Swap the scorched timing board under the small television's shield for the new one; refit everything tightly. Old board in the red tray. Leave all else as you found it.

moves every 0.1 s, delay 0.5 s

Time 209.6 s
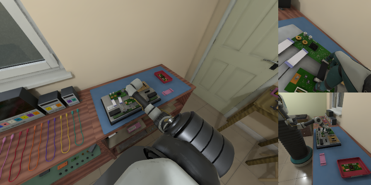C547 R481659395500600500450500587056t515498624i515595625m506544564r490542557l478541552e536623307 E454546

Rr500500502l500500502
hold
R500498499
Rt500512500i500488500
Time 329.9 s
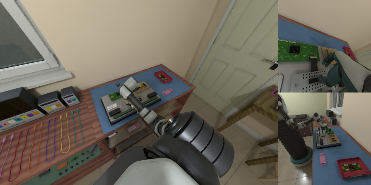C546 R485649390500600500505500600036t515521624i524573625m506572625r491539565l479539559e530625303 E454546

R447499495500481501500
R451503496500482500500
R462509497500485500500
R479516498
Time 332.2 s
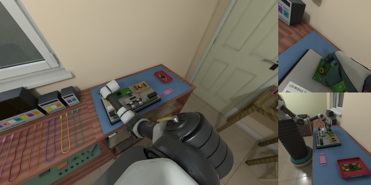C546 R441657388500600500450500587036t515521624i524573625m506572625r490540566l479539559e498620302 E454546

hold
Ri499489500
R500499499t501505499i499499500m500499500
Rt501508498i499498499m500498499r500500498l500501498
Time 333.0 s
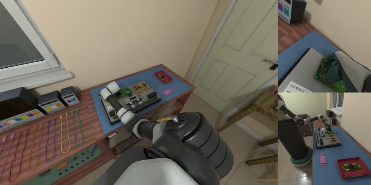C546 R441659388500600500450500587017t515530625i524562625m506562625r490540566l479539559e498620301 E454546

R501481499l500500498
R505472497r500501497l500500498
R514469493
R527476487t500510497r500501497l500501498
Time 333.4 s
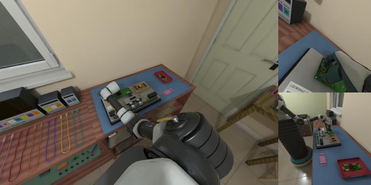C546 R441660388500600500450500587015t515533624i523563625m506562625r490540563l479539557e498620301 E454546

R540486483
R548495480
R551498479r500501498l500501499
R549499480
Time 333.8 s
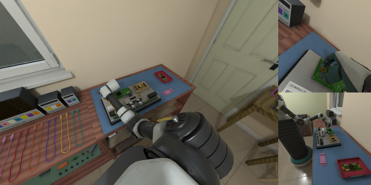C547 R442653387500600500450500587014t515532624i523562625m506562625r490540560l479539554e498620302 E454546

R545499481
R534503486i500495498r500502499l500501499
R520509491
R507512496
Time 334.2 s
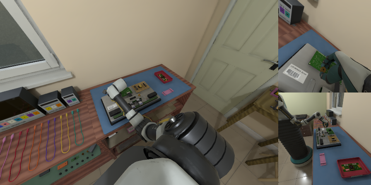C546 R457648381500600501451499587014t515532624i523562625m506562625r490541557l478540552e510625299 E454546

hold
R499501499
hold
hold
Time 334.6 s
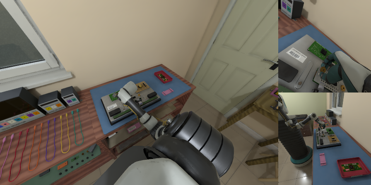C546 R472649375500600501450499587014t515532624i524562625m506562625r490543556l478542551e530629296 E454546

R500500498
R500502498
R500504498
R500504499
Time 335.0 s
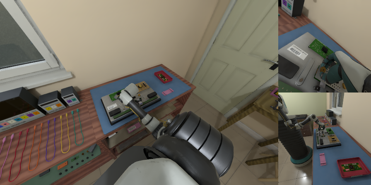C546 R473652375500600500450500587014t515532624i524562625m506562625r490543556l478542551e533629294 E454546

hold
hold
hold
Rt500508498i499497499m500495498
Rt500503500i500499500m500498500
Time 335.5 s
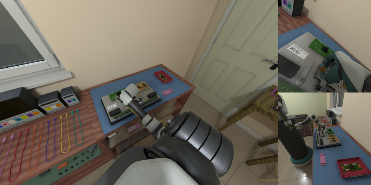C546 R474653374500600500450500587014t515532624i524562625m506562625r490543556l478542551e533630294 E454546

Rt500499500i500501500m500501500
Rt500497500i500503500m500503500
Rt500495500i500505500m500505500
R500499499t500486500i500513500m500514500r500498504l501498503
Rt500489500i500510500m500511500l500499503
Rr500498507l501498506
Rr500500504l500499503
Rr500500503l500500502
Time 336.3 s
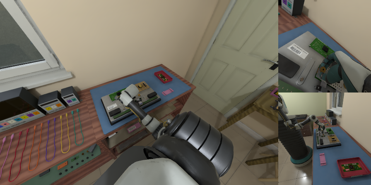C546 R474654374500600500450500587018t515531624i524563625m506563625r490543556l478542551e533630294 E454546

Rr500500502l500500502
R498499501
R497499503r500500502
R495499505r500500502l500500501
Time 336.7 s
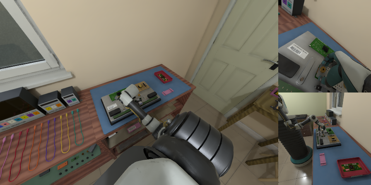C546 R474654374500600500450500587041t515519624i524575625m507575625r490541560l478540554e533630294 E454546

R494499506
R490498506r500499501l501500501
R488496506
R487496506
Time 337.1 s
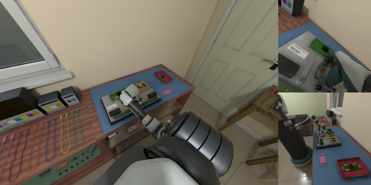C546 R473654375500600500450500587042t515518624i524575625m507576625r490541564l478540558e533630294 E454546

R488497507t502504500l500499501
R491497509t502508499
R495497511t501511499
R500497513t499513499
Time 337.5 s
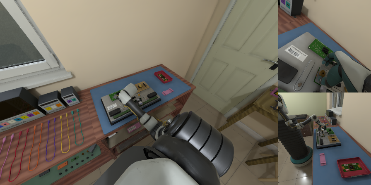C546 R471655377500600500450500587044t514516624i524575625m507576625r490541566l479540559e530629295 E454546

R505498513t496513499
R510499509t493510499
R514499504t490507499
R513498497t492501500
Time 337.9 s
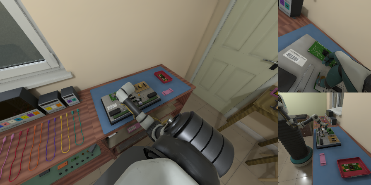C546 R467654380500600500451500587049t518511625i524575625m507576625r490540566l479539560e525629297 E454546

R510498492500499500500t495498500
R506498489t499495501
R503498488t502493501
R498498488t503493501
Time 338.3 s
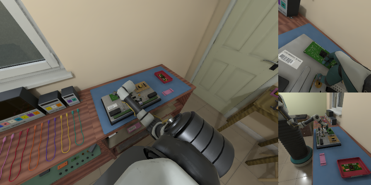C546 R469654384500600500451500587035t517525623i524575625m507576625r490540566l479539560e526627300 E454546

R494499488t505491501
R490499490t507492501
R487498494t509496501
R486498500t509500500
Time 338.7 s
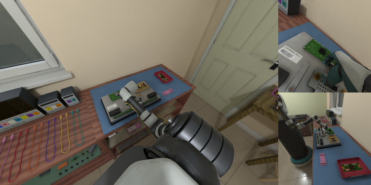C547 R472654382500600500450500587035t511525623i524575625m507576625r490540566l479539560e530627299 E454546

R488498505t507504500
R492499509t503506500
R496498511t500506500
R501498511t498506500
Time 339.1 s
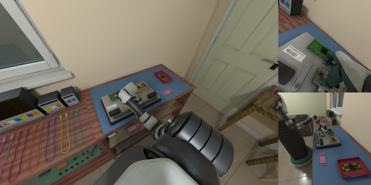C547 R471654378500600500450500586046t511514624i524575625m507576625r490540566l479539560e529629296 E454546

R506498510t495505499
R510499507t493505499
R513499504t490505499
R514499498t488501500
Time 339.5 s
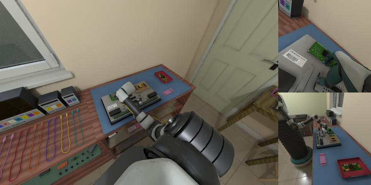C546 R467654380500600500450500587046t521514625i524575625m507576625r490540566l479539560e525628297 E454546

R513499492t489496501
R509499488t491493501
R504499486t494490501
R498499486t498491501
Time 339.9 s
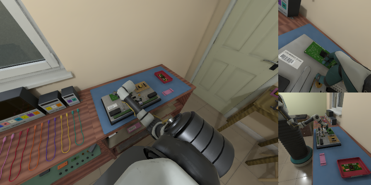C546 R469654384500600500450500587037t524523623i524575625m507576625r490540566l479539560e526627300 E454546

R494498488t501494501
R491498492t504496501
R489499496t505499500
R488499501t506501500
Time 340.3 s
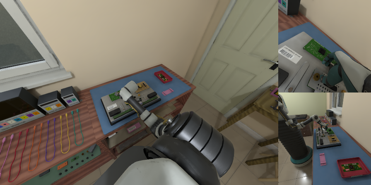C547 R473654382500600500450500587037t510523624i524575625m507576625r490540566l479539560e530627299 E454546

R489498505t507504500
R492498509t506507500
R495498511t504511500
R500498513t501513499
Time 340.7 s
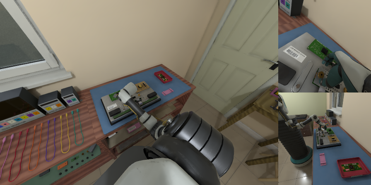C546 R471654378500600500450500587047t509513625i524575625m507576625r490540566l479539560e529629297 E454546

R505498513t498514499
R510499509t495511499
R513498505t491510499
R514498499t489504499
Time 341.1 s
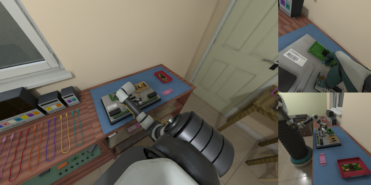C546 R467654380500600499450501587052t518509625i524575625m507576625r490540566l479539560e525629297 E454546

R512499493t491498500
R508499489t494496500
R503498487t497493501
R498498487t499492501
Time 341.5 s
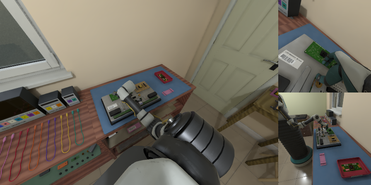C546 R469654384500600500450500587036t522524624i524575625m507576625r490540566l479539560e526627300 E454546

R494499488t502490502
R490499491t506491502
R488499495t509494501
R487498500t510498501
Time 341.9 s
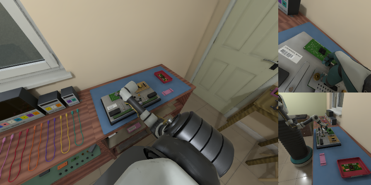C547 R472654382500600500450500587033t511527623i524575625m507576625r490540566l479539560e530627299 E454546

R488498505t510502500
R490498509t508506500
R495498512t505508500
R500498513t500509500
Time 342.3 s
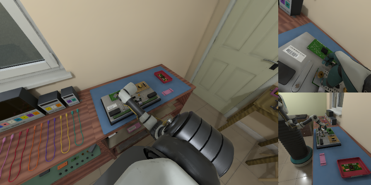C546 R471654378500600500450500586045t507515624i524575625m507576625r490540566l479539560e529629296 E454546

R505498511t497508499
R509498508t494507499
R513498504t492506499
R514498499t490503500
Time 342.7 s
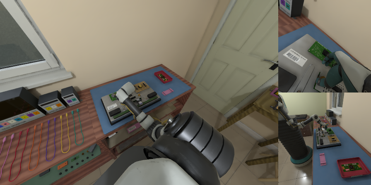C546 R467654380500600500450500587048t520512625i524575625m507576625r490540566l479539560e525628297 E454546

R513499493t488498500
R509500489t489494501
R505499486t491488501
R499499486t496487502
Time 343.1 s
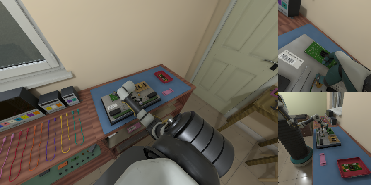C546 R469654384500600500450500587038t525522624i524575625m507576625r490540566l479539560e526627300 E454546

R495498488t500489501
R495499493t503493501
Rt505497501
R498499499t505499500
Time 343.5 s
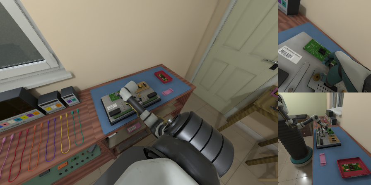C547 R473654382500600500450500587033t511527623i524575625m507576625r490540566l479539560e530627299 E454546

Rt505501500
Rt504503500
R500498499t504504500
R499498499t503505500
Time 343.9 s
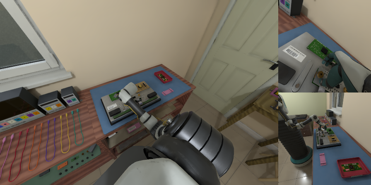C546 R471654379500600500450500587046t510514624i524575625m507576625r490540566l479539560e530629297 E454546

R495498498t503506500
R490498499t503507500
R488498501
R489498505t503509499
R492499509t502511499
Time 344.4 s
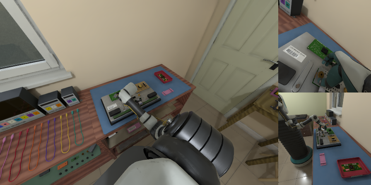C546 R471654378500600500450500587047t514513625i524575625m507576625r490540566l479539560e530629296 E454546

R496499512t500512499
R501498513t498511499
R505498512t495508499
R510499508t493503499
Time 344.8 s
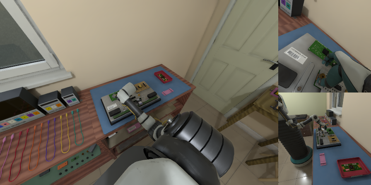C546 R468654379500600500450500587048t516512625i524575625m507576625r490540566l479539560e527629296 E454546

R512498503t493501500
R512498497t498495500
R509498492t500494501
R506499489t501492501
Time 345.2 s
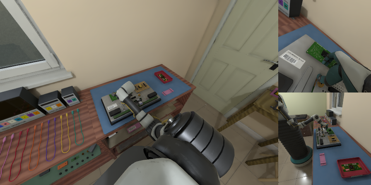C546 R468654382500600500450500587037t521523624i524575625m507576625r490540566l479539560e525628299 E454546

R503499487t501491501
R499500486t503489501
R494499486t504489501
R489499489t507492501
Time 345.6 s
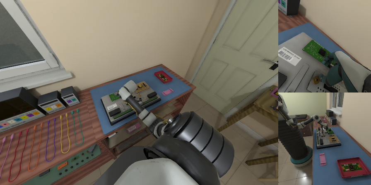C547 R471654384500600500450500587035t514525623i524575625m507576625r490540566l479539560e528627300 E454546

R487498494t508497501
R487499501
R490499505t502502500
R494499508t500504500
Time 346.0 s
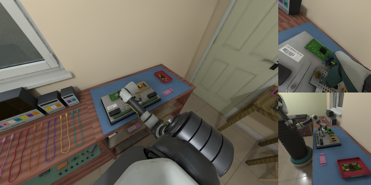C547 R472654380500600500450500586042t510518624i524575625m507576625r490540566l479539560e531628298 E454546

R497498510t499506500
R501498511t497507500
R505498511t495509499
R510499508t493508499
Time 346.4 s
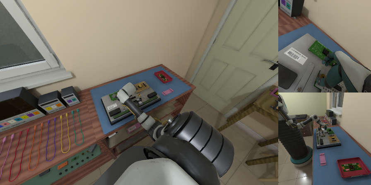C546 R468654379500600500450500587048t518512625i524575625m507576625r490540566l479539560e527629296 E454546

R513499505t490509499
R515499501
R515499495t486502500
R511499489t485496500
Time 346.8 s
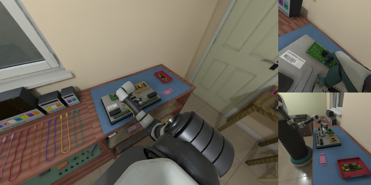C546 R467655382500600499450500587047t523513625i524575625m507576625r490540566l479539560e524628299 E454546

R505499485t489491501
R499499485t493490501
R494498488t500493501
R491499493t504495500
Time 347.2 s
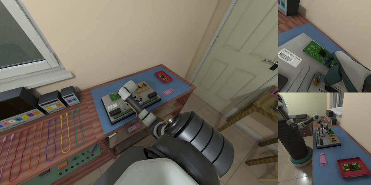C546 R471654384500600500451500587033t520527623i524575625m507576625r490540566l479539560e529627300 E454546

R488499496t507497500
R488499501t509500500
R489498504t509504501
R491498508t509508501
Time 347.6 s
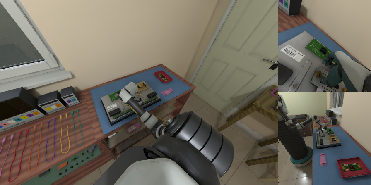C546 R472654379500600500450500587040t506520624i524575625m507576625r490540566l479539560e531628298 E454546

R494498511t507512500
R499498513t504514500
R504498513t499514499
R510499510t495510499
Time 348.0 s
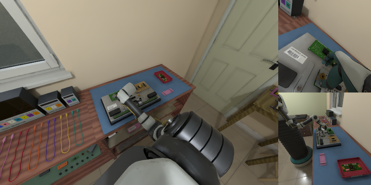C546 R469655379500600500450501587051t510509624i524575625m507576625r490540566l479539560e527629296 E454546

R513498505t492507499
R514498498t491502499
R511498492t494498500
R507499489t495495501
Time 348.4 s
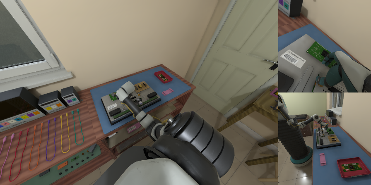C546 R467655382500600500450500587043t523517625i524575625m507576625r490540566l479539560e525628299 E454546

R502498487t498492501
R498499487t500490502
R494499488t502488502
R490500491t506489502
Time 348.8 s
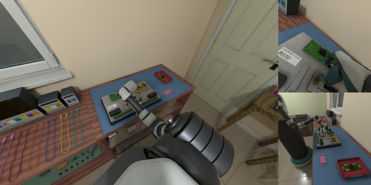C547 R471655383500600500450500587032t516528623i524575625m507576625r490540566l479539560e528627300 E454546

R487500493t509492501
R486499499t511496501
R488496504t509502500
R493489505t505504500
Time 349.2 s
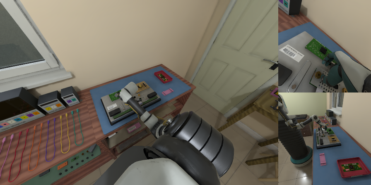C547 R472654380500600500450500587036t508524623i524575625m507576625r490540566l479539560e531628298 E454546

R499481501t501506500
R509482493t499506500
R517490485t497504499
R518502483t497502499
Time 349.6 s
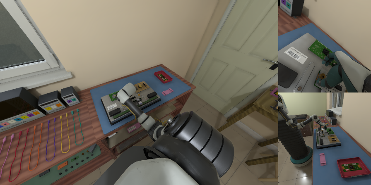C546 R468655379500600500450500587049t516511625i524575625m507576625r490540566l479539560e527629296 E454546

R512508488
R505512494t498500500
R501513498
R499509499
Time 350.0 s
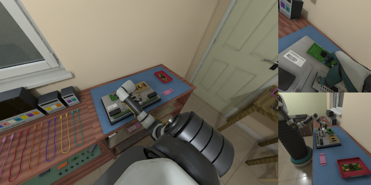C547 R470650378500600500450500587043t518517625i524575625m507576625r490540566l479539560e526628298 E454546

hold
hold
R500498499
hold
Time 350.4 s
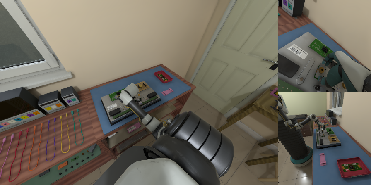C546 R474653374500600500450500587042t515518624i524575625m507576625r490540566l479539560e533629294 E454546

R500498499500490500500t500504500i500496500m500495500
R499498499500472500500
R500498500500457500500t500504500
R500498500500451500500t500504499
R500498500500450501500t501515497i499494499m500494498r500500498l500501498
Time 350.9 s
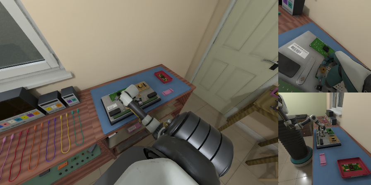C546 R474655374500600500450500587042t515518624i524575625m507576625r490540566l479539560e533630293 E454546

R499498499500450501500t500503500i499499500m500498500r499500500l500500499
R499497499500449501500t501510498i499494499m500494498r500500498l500501498
R499497499500450500500t499493502i500503501m500503501r500500501l500500501
R499497499500460501500
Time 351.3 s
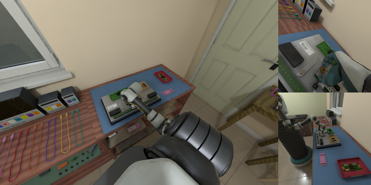C546 R474655375501600500421501561034t515522624i524571625m507571625r490540566l479539560e540627299 E454546

R499497499499477501500t499492502r500500502
hold
R501498499500499500500t500499500
R500498498l501500500
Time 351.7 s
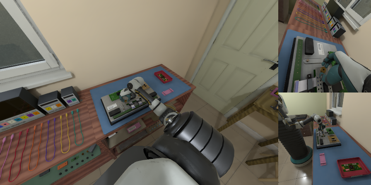C547 R473655374501600500400501500021t516531623i523567624m507566624r490540564l478539558e544618311 E454546

Rt500507500i500495500m500496500
Rt500506500
R500498499i500495500m500495500
Rt500505500i500495500m500495500
